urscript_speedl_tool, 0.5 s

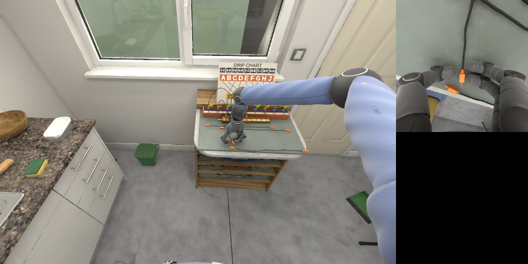R 219 856 715, -1 100 0, 96 1 27, 21, tips 0 -23 159, 15 21 160, -15 21 160. Base. Camera 1712, 0 73 68, 100 0 0

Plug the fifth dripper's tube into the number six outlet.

speedl(in_tool([-0.002, -0.001, 0.007, 0.00, 0.00, 0.00]), a=5)
rq_move(238)
set_thumb([0.000, 0.012, 0.000])
set_index([0.000, -0.010, 0.000])
set_middle([0.000, -0.011, 0.000])
set_base([0.000, 0.000, 0.000])
